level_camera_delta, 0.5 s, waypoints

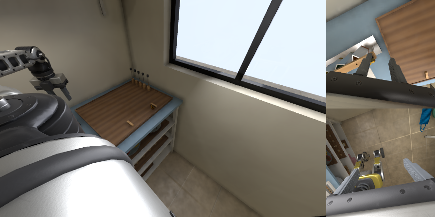R 292 131 -70, 0 100 0, 73 0 -68, 110. L -502 367 459, -1 100 1, 97 1 26, 43. Base. Head 43 44. Camera 538, 0 69 72, 100 0 0

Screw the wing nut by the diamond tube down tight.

R501500500500500500500 L508500464501494499499 B500500500
